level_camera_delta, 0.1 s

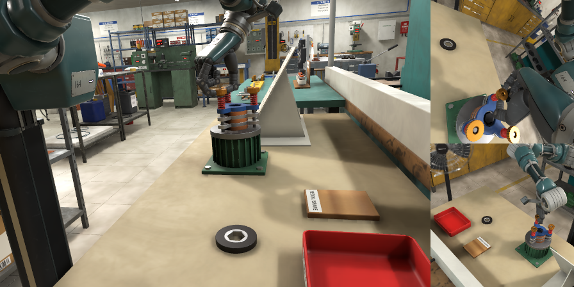R 2 93 687, -1 100 -1, -81 -1 -58, 12, tips 18 27 107, 18 64 108, 6 44 68, -10 42 60, -21 40 55. Base. Camera 264, -2 28 96, 100 7 0

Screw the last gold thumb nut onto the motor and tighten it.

R500501501500500500496t500501499i500495499m500500500r500500499l500500500 B500500500
